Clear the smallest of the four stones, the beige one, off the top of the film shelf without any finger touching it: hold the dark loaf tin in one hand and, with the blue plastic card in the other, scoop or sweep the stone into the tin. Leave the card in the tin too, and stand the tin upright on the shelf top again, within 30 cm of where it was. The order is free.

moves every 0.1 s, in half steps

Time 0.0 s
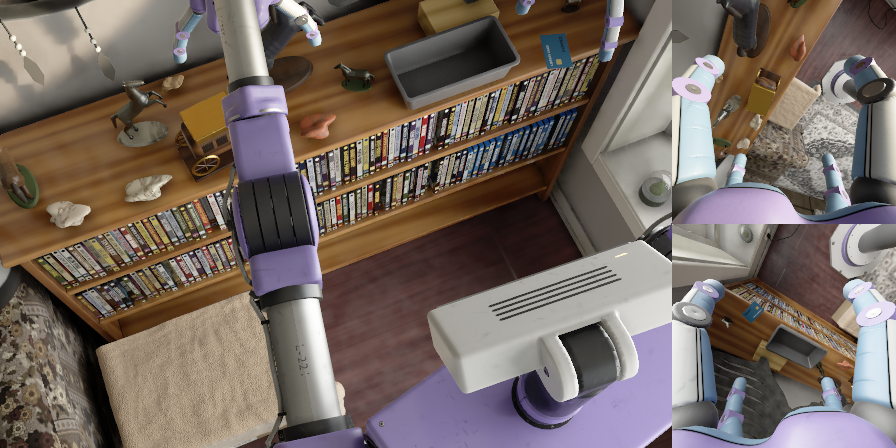C566 R595769466500600500401500487195t500390679i609500679m500609679r391500679 L454768444500600500599500513196t500610679i610500679m500390679r390500679

Rt500501500i499500500m500499500r501500500 Lt500499500i499500500m500501500r501500500
R499506499499500501500t500512500i488500500m500488500r512500500 L500500500500502500500t500488500i488500500m500512500r512500500
R496514498496502504500 L499502501500506500500i488500500m500512500r512500500
R492530500492506509500t500510500i489500500m500489500r511500500 L497506503500510500500t500489500i489500500m500511500r511500500
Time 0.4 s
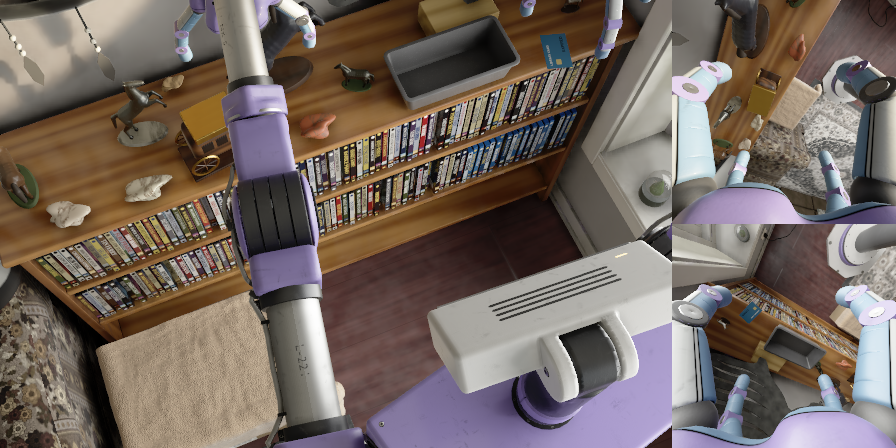C566 R594771466498600498401498488177t500401679i598500679m500598679r402500679 L454769444500600500600500510178t500599679i599500679m500401679r401500679

R487544498488508516500t500506499i490500499m500490499r510500499 L496508501501516499500t500494500i489500500m500511500r511500500
R483560493483512520500t500505500i489500500m500489500r511500500 L494510502501522499500t500495500i489500500m500511500r511500500
R482568492480514523500t500505500i489500500m500489500r511500500 L493512504503526500500t500495500i489500500m500511500r511500500
R482570492480516526500t500507500i488500500m500488500r512500500 L491512502503526500500t500494500i496500500m500504500r504500500
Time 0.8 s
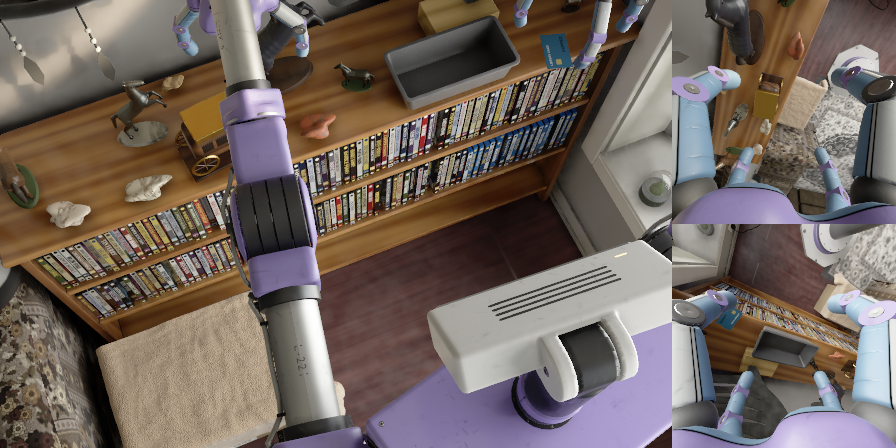C566 R590784464482597486402482499159t500408679i586500679m500586679r414500679 L453771445500600502600500493159t500592679i587500679m500413679r413500679

R481568490479516527500t500508500i489500500m500489500r511500500 L491514502503528500500t500493500i496500500m500504500r504500500
R481564490479516524500t500509500i489500500m500489500r511500500 L491512502503528500500t500492500i497500500m500503500r503500500
R482560489479518524500t500509500i488500500m500488500r512500500 L491512502501528499500t500495501i485500500m500515500r515500500
R484558488480520526500t500509500i488500500m500488500r512500500 L490514501500526500500t500498500i498500500m500502500r502500500
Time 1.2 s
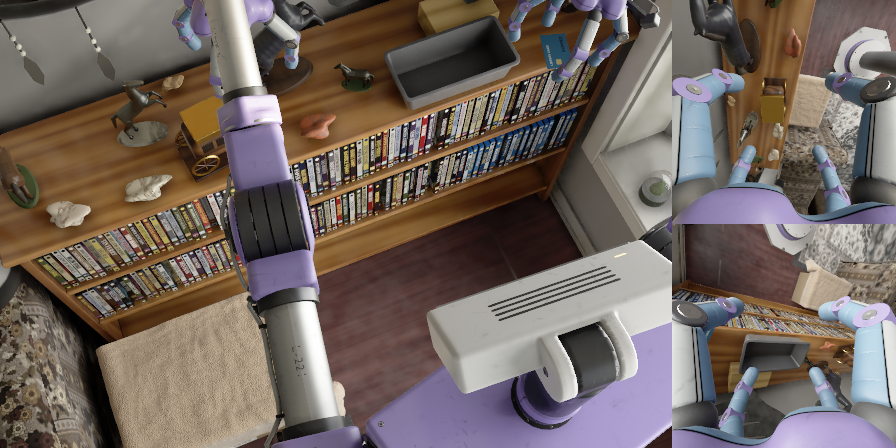C566 R586797461462589475407465515134t500419679i572500679m500572679r428500679 L451773446501600503596499473143t500584680i579500679m500421679r421500679

R487556488482520524500t500509500i488500500m500488500r512500500 L493512501501526501500t500497500i493500500m500507500r507500500
R485552489480520523500t500509500i488500500m500488500r512500500 L493512501503528500500t500499499i506500500m500494500r494500500
R485550489480520523500t500509500i488500500m500488500r512500500 L491514502503528500500
R488548489482520524500t500511500i488500500m500488500r512500500 L490514501503526500500
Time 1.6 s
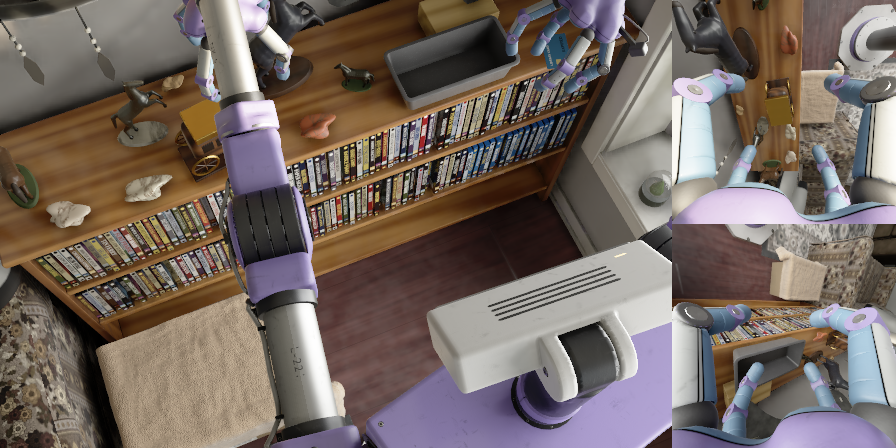C566 R582808458444577470418453534109t500430679i558500679m500558679r442500679 L449776446502600504589500454145t500583679i582500679m500418679r418500679

R491544492483522523500t500512500i488500500m500488500r512500500 L493512501503526500500
R491542492482522522500t500512500i487500500m500487500r513500500 L491514502501528501500
R491540492482522522500t500512500i487500500m500487500r513500500 L490514501501528501500
R493538495482524522500t500512500i487500500m500487500r513500500 L493512501503528500500
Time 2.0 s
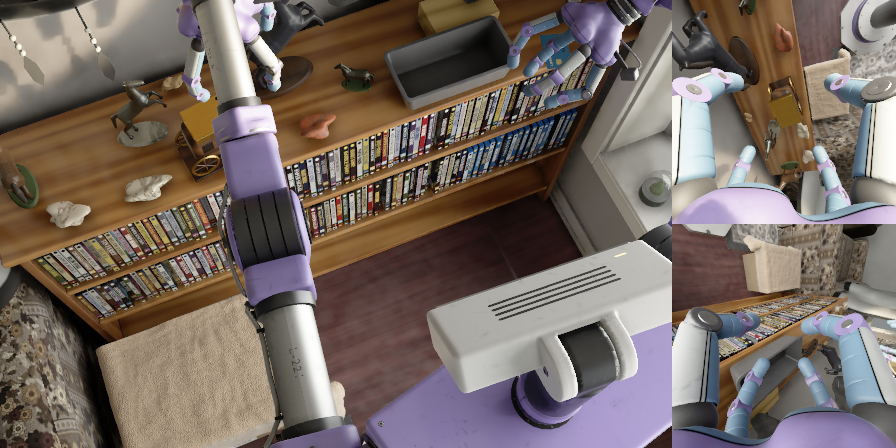C566 R580816457427563471433447552079t500445679i544500679m500544679r456500679 L447779446502600505578502437146t500583679i583500679m500417679r417500679

R493534495483524523500t500512500i493500500m500493500r507500500 L493512501504528502500
R495534497483524523500t500512500i494500500m500494500r506500500 L493514501503526503500
R499532499485524522500t500512500i496500500m500496500r504500500 L490514501501526501500
R500530500483524520500t500503499i493500498m500493498r507500498 L492514500501526501500
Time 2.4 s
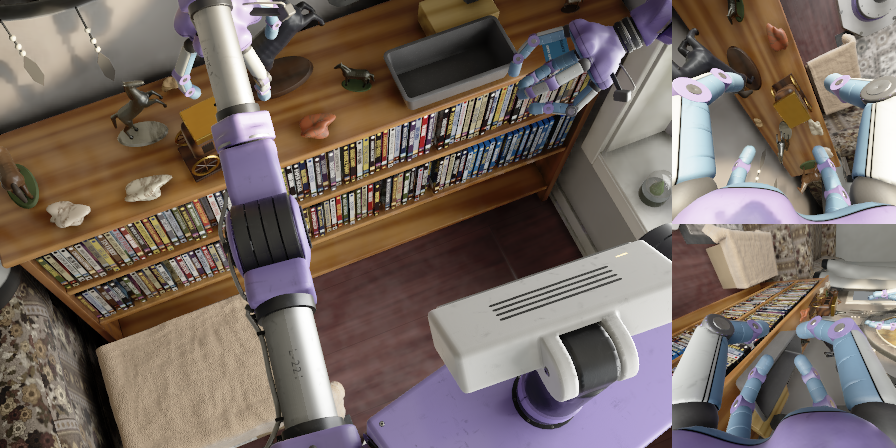C566 R578822456414547478453445569056t500460679i536500679m500536679r464500679 L446782446502600507564504423146t500583679i583500679m500417679r417500679

R501528501483526520500t500513494i478500490m500478490r522500490 L489514499501528501500
R503526503483526520500t500505498i493500497m500493497r507500497 L492514500504528502500
R505526503485526519500t500514495i484500492m500484492r516500492 L492512500504526502500
R507524505486526520500t500497503i512500505m500512505r488500505 L492514500503526503500
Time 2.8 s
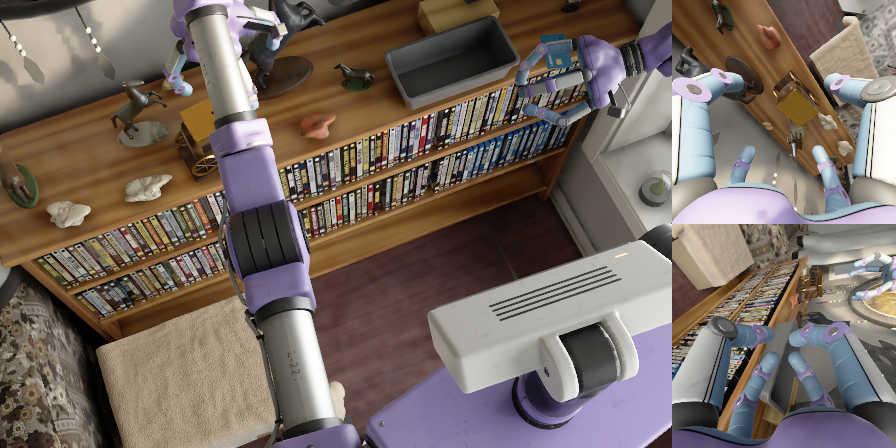C566 R579827457406531491475449582031t500471675i521500673m500521673r479500673 L444785446503600509547506412146t500583679i583500679m500417679r417500679

R510524505486528520500t500498501i504500502m500504502r496500502 L492514500503528503500
R511522506485528522500t500494504i514500506m500514506r486500506 L492514500503528503500
R512522508485528519500 L490514498501526501500
R514520509486528520500 L490514498501526501500
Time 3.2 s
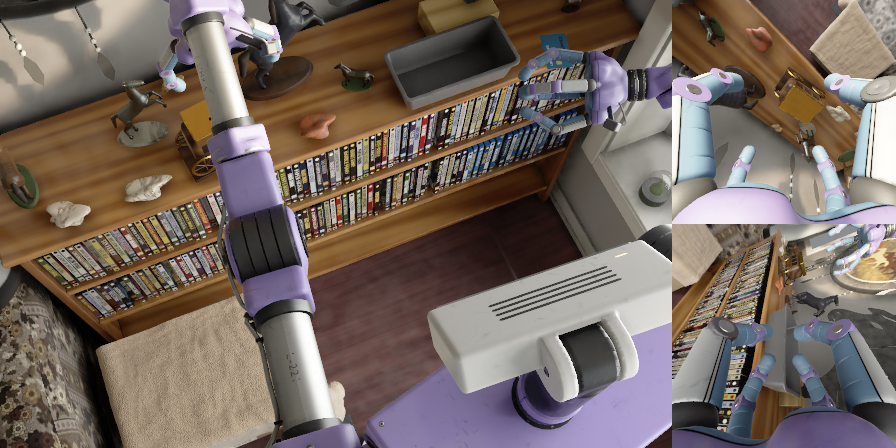C566 R581831459402517508500456590049t500465679i533500678m500533678r467500678 L442787446503599510528509405146t500583679i583500679m500417679r417500679

R515518508486526520500 L492514500503528503500
R518518508486528520500 L493514498503528503500
R521518511485528519500 L493514498503526503500
R522518510485528519500 L492514497501526504500
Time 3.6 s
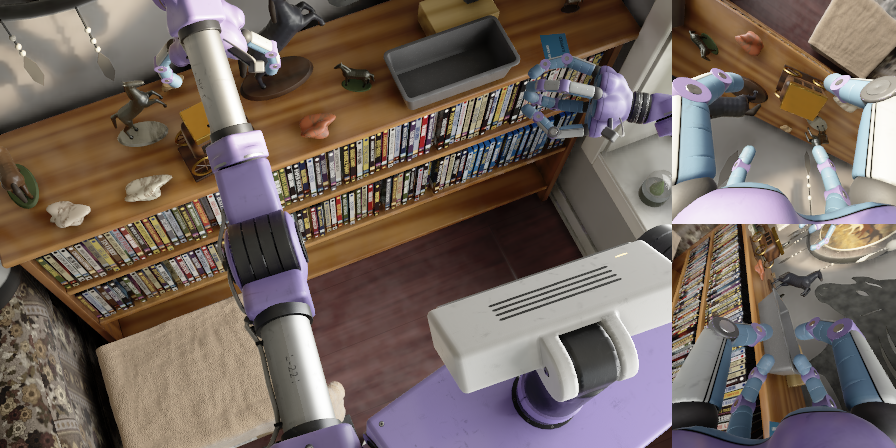C566 R585834462403504526523468592050t500465679i535500679m500535679r465500679 L440790446503599511508511401146t500583679i583500679m500417679r417500679

R522516510488528519500 L490514498501528504500
R523516511488528519500 L492514500503528503500
R523516511488530519500 L490514498503526503500
R526516511486530520500 L490514495503526503500
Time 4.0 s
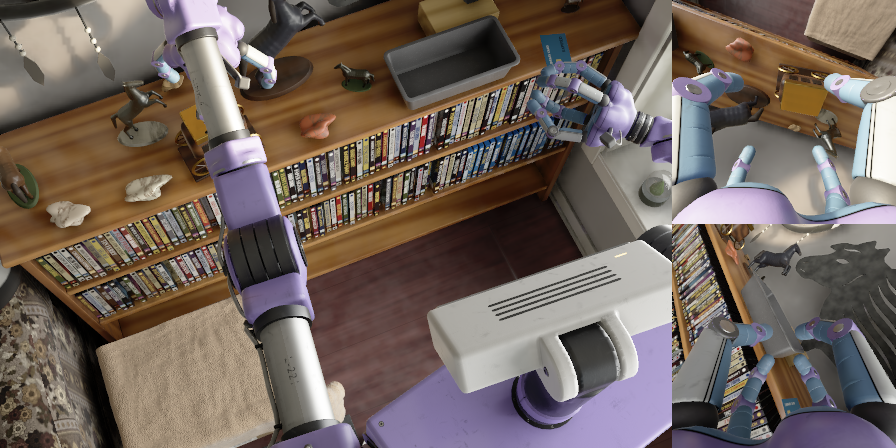C566 R590837465411494545546481587050t500465679i535500679m500535679r465500679 L439793446503599512488512401146t500583679i583500679m500417679r417500679

R528516510486528520500 L492514497502526506500
R529516509488528519500 L492514497502526506500
R529516509488528519500 L492514497501528504500
R529516509486528520500 L490514495503528503500
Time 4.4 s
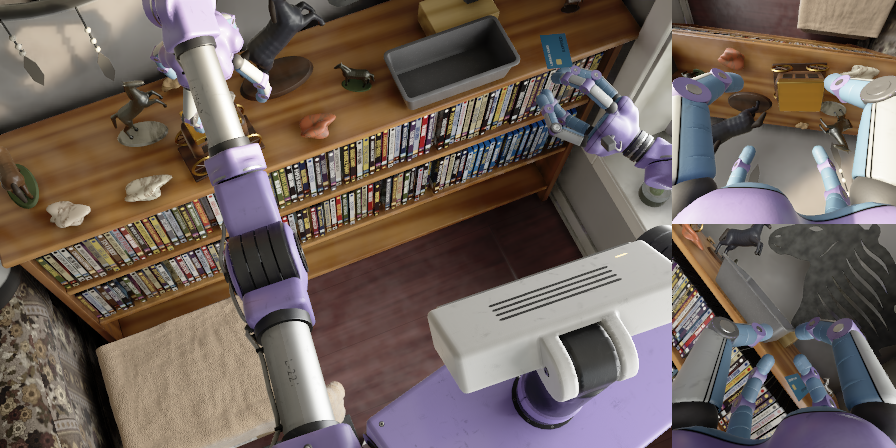C566 R597840468423487563564497577050t500465679i535500679m500535679r465500679 L437796445502599513468513406146t500583679i583500679m500417679r417500679

R526516509486528520500 L492516497503526503500
R526516509486528520500 L492514497501526504500
R527516506486528520500 L492512497502526506500
R527516506486528520500 L490514495502528506500
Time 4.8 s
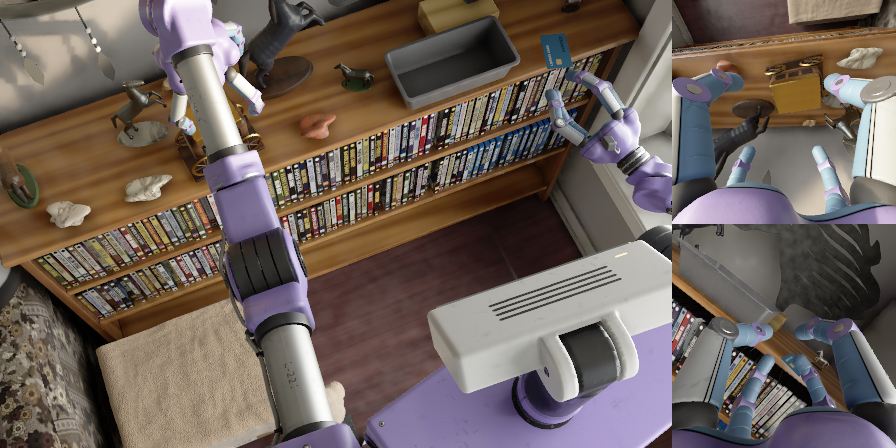C566 R603843470440484578577515562050t500465679i535500679m500535679r465500679 L435799444502599515450514415146t500583679i583500679m500417679r417500679

R524516506486528520500 L492516494501528504500
R520518504486526520500 L492512497501526504500
R517516504485526522500 L493514495501526504500
R514516504485526522500 L492514494502526506500
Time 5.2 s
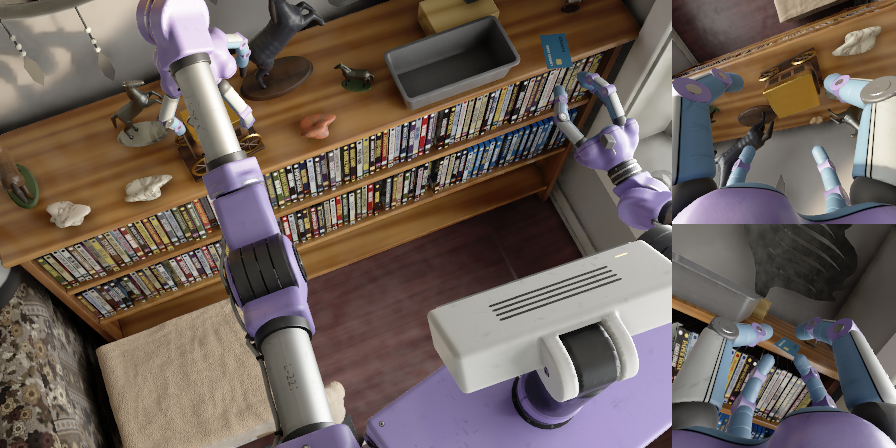C566 R608847471459485590583533544050t500465679i535500679m500535679r465500679 L433802443501599515433512427146t500583679i583500679m500417679r417500679

R513516502485524522500 L492516494502526506500
R508514500484524525500 L490514495502526506500
R504514502484524525500 L490514495501528504500
R496514501483522523500 L492512494501526504500
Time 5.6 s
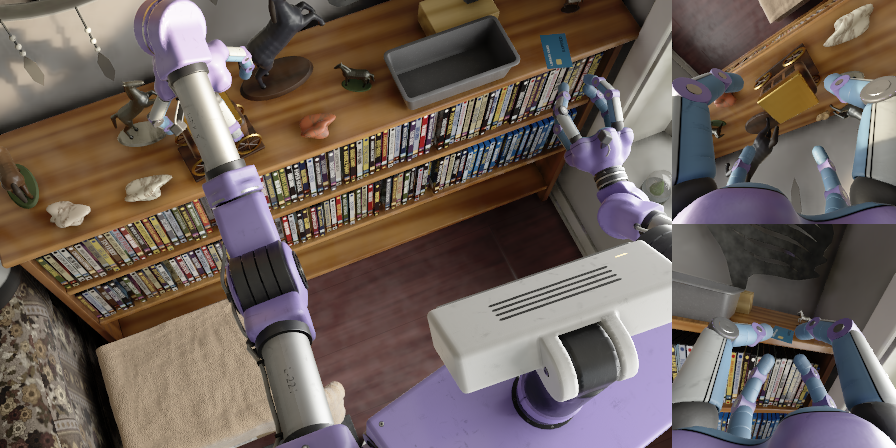C566 R610850472477489597582552525050t500465679i535500679m500535679r465500679 L431805442501599517420511442146t500583679i583500679m500417679r417500679

R493512501482520524500 L492512494501522504500
R487508501483518526500 L496510496501518504500
R482508500486514523500 L496506498501512504500
R484506500489510518500 L499502499
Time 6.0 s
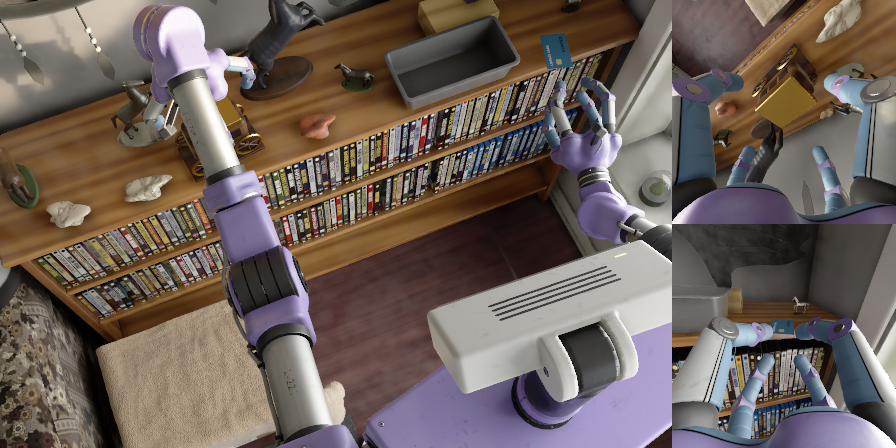C566 R608852472490497599573567509050t500465679i535500679m500535679r465500679 L430807441500598518413509451146t500583679i583500679m500417679r417500679

R489502499492506512500 L500500500500502500500
R494500500495504507500
R497500500 L500500500
hold
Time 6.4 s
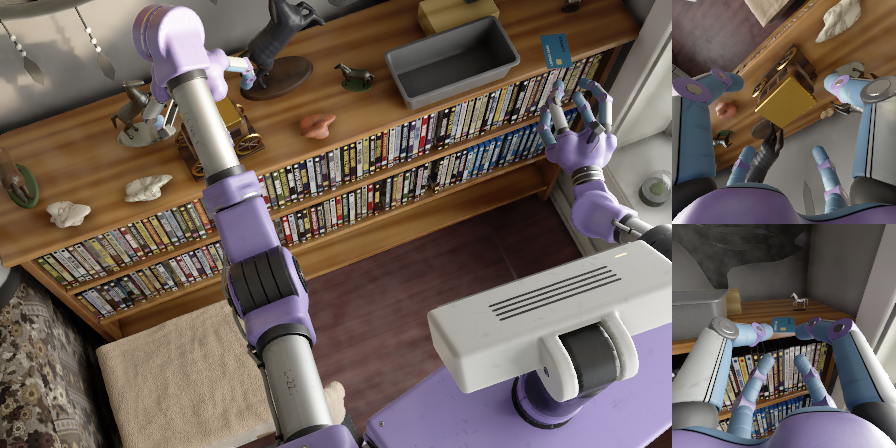C566 R607852472492500600570571506050t500465679i535500679m500535679r465500679 L430807441500598517413509452146t500583679i583500679m500417679r417500679

hold
R500502508 L499508501
R498506518 L499518501
R495510531 L497532503
R495512542 L497542505t500495500i496500500m500504500r504500500
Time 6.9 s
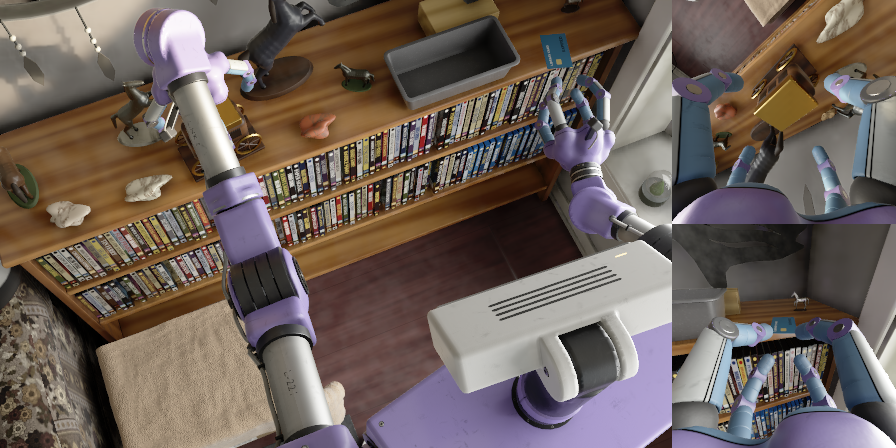C566 R606854475492500600570571506050t500465679i535500679m500535679r465500679 L430810441500598517413509452146t500583679i583500679m500417679r417500679

R494516551 L497550505500502500500
R494516551 L498552507i496500500m500504500r504500500
R494514548 L500550508t500498500i496500500m500504500r504500500
R495512545 L500546508t500487500i480500499m500520499r520500499
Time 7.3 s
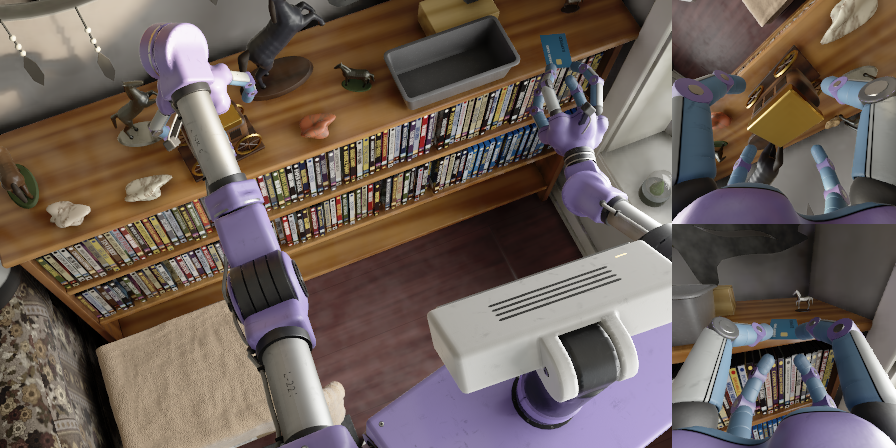C566 R605857486492499600570571506050t500465679i535500679m500535679r465500679 L429821443501599517412509453137t500578679i579500679m500421679r421500679

R495508537 L500544508t500498500i493500500m500507500r507500500
R497504530 L501540507t500485498i478500497m500522497r522500497
R499506520 L500530506t500507500i510500500m500490500r490500500
R498508513 L500520503m500488500
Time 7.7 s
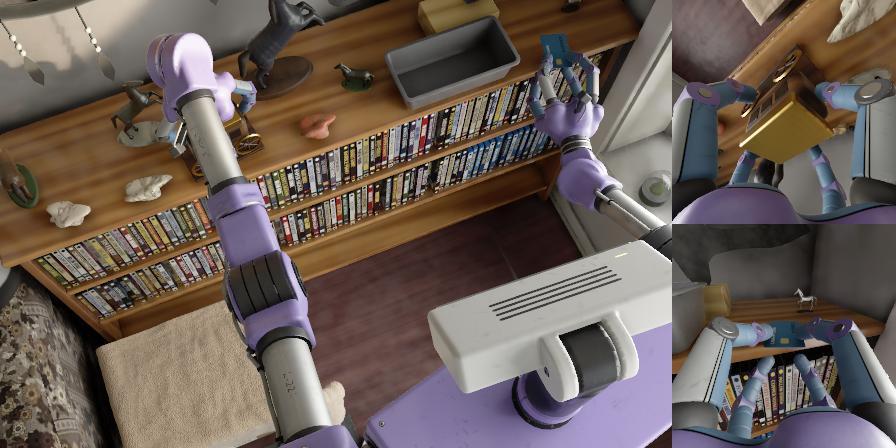C566 R604858493492500600570571506050t500465679i535500679m500535679r465500679 L430829445501599517412509453115t500569678i562500678m500434678r438500678

R500508503 L499510501t500510501m500485501
R500506494 Lt500504500m500493500
R504506486t500501500i499501500 Lt500501500m500499500
R503504479 Lm500502500
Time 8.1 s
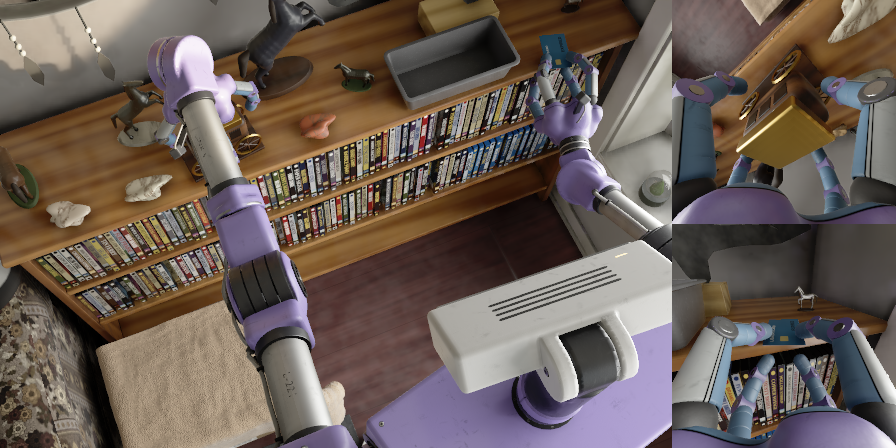C566 R604859492492500600570571506052t500463679i536499679m500535679r465500679 L429830445501598517412509453138t500578679i577500679m500421679r423500679

R503500479
R503494479t500503499
R502486482t500503499i498502500
R502478485
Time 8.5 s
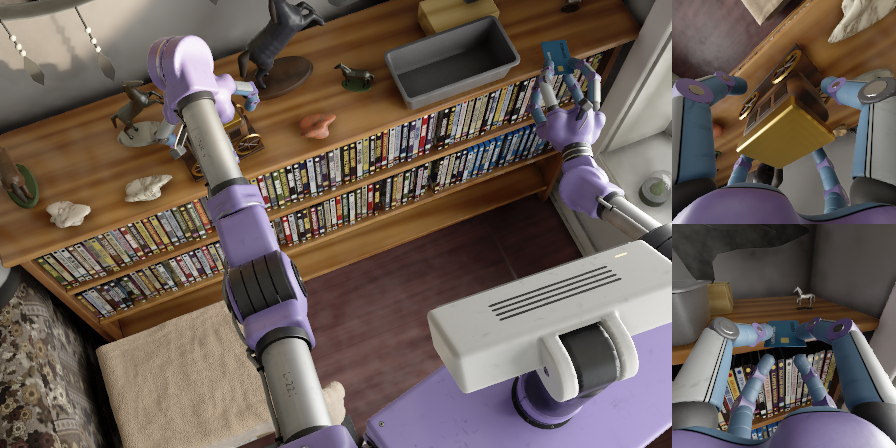C566 R605858488492500600570571505050t500466679i535500679m500535679r465500679 L429830445501598517412509453136t500578679i577500679m500422679r423500679

R500478492t500500499i499500500
R500486494t500499500i500499500
hold
hold
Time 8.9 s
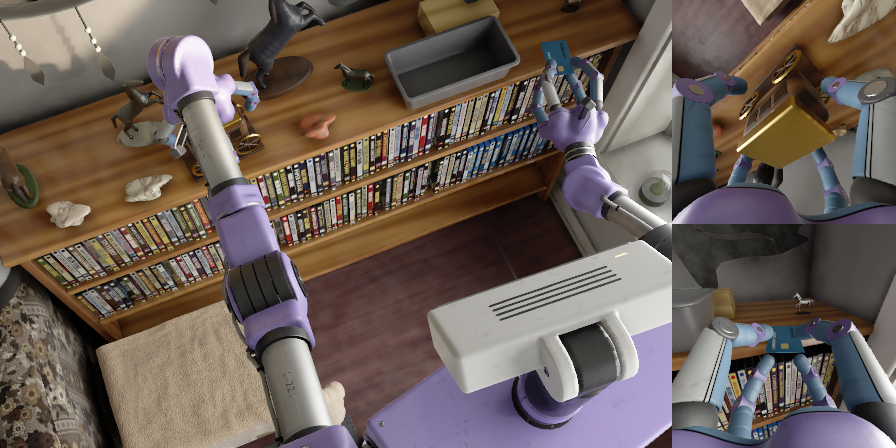C566 R605855486492500600571571506050t500465679i534500679m500535679r464501679 L429830445501598517412509453136t500578679i577500679m500422679r423500679

R500498500r501499500
Rt500504500i494500500m500496500r500499500 Lt500488500i488500500m500511500r512500500
hold
Rt500505500m500496500 Lt500488500i488500500m500511500r512500500
Rt500504500i494500499m500495500 Lt500493500i488500500m500512500r512500500
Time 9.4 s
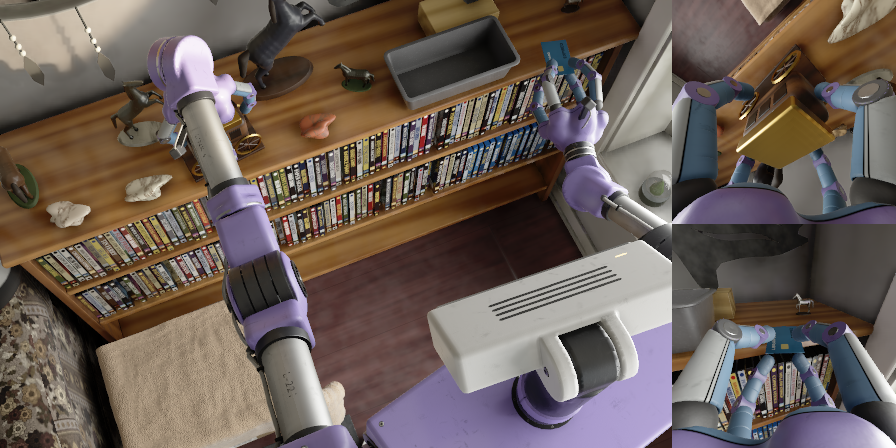C566 R605854486492500600571571506042t500470679i529500679m500531679r464501679 L429830445500598517412509453115t500567679i565500679m500433679r435500679

Rt500504500i494500499 Lt500499500i499500500m500502500r501500500
Rt500504500m500495500 Lt500487498i483500497m500519497r517500497
Rt500504500i495500500m500495500 Lt500473494i467500490m500537490r533500490
Rt500504500i496500500m500495500 Lt500463488i455500482m500550481r545500482
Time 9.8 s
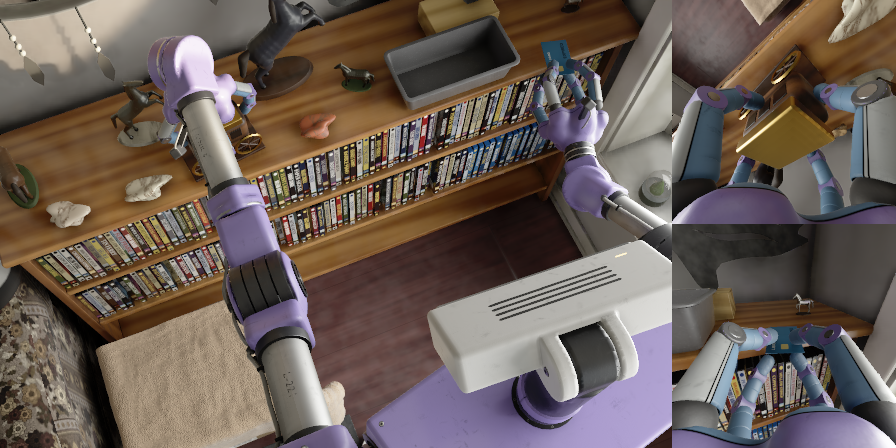C566 R605854486492500600571571506031t500475679i523500679m500526679r463501679 L429830445500598517412509453111t500565679i543500675m500434679r458500674

Rt500504500i496500500m500495500 Lt500465489i467500486r533500486
Rt500505500i495500500m500495500 Lt500459487i471500487m501556478r527500488
Rt500505500m500495500 Lr526500489
Rt500505500i495500500m500495500 Lt500460488i471501488m501555479
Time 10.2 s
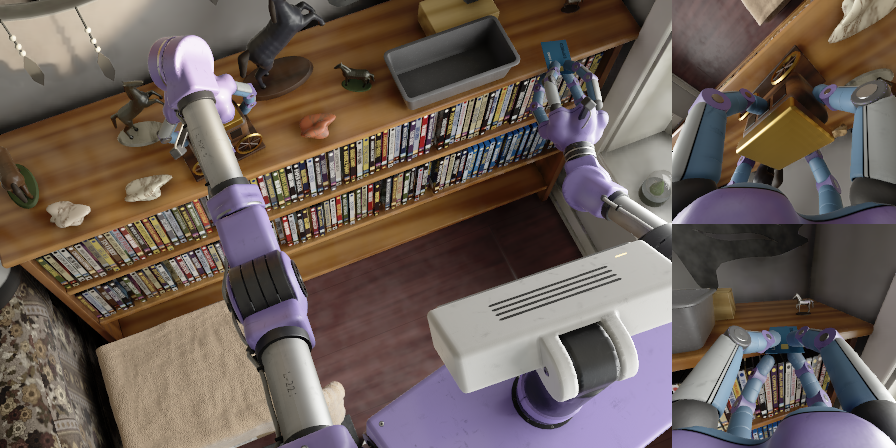C566 R605854486492500600571571506020t500480679i518500679m500520679r463501679 L429830445500599517412509453110t500564679i542499674m500434679r460500674

Rt500505500i495500500m500495500 Lt500461488i472501488m501554480r525500489
Rt500505500i495500500m500494500
Rt500505500i495500500m500494500 Lt500463489i474501489m501552481r523500490
Rt500505500i495500500m500494500
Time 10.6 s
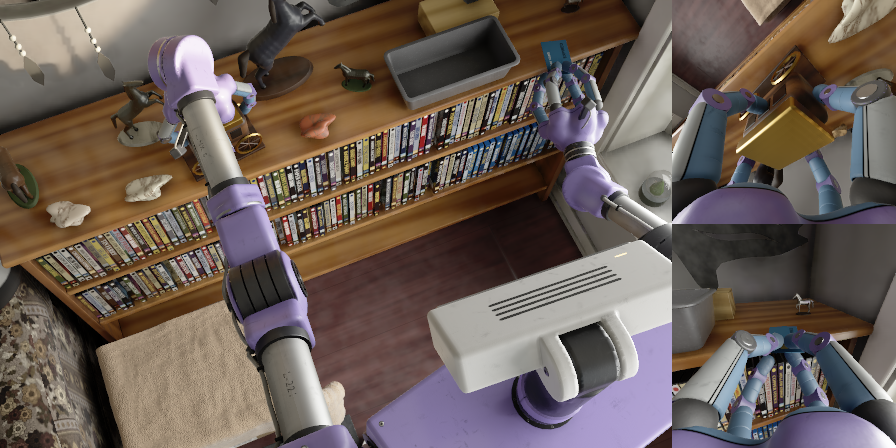C566 R605854486492500600571571506008t500486679i513500679m500514680r463501679 L429830445500599517412509453111t500564679i542499674m500434679r460500674

Rt500505500i494500500m500494500 Li475501490m501551482r522500491
Rt500505499i499500499m500499499 Lt500464489
Rt500502499i497500498m501496498r502499499
Rt500513492i480500487m501480487r519499492 Lm502550482
